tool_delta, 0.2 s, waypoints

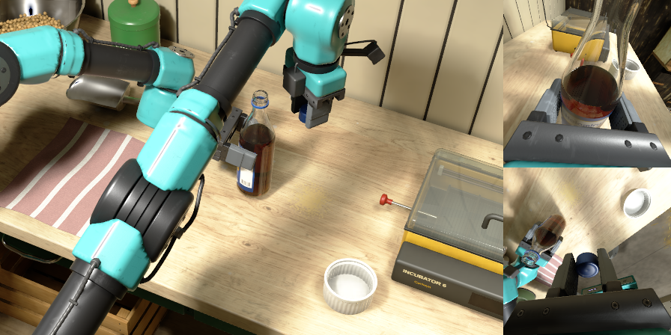R 135 893 996, 0 100 0, 52 0 -86, 31. L 58 1072 1093, 92 17 -35, -35 0 -94, 65. Camera 1190, 3 72 70, 100 -5 0

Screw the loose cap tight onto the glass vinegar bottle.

R500500500500500500469 L516518525500501500490
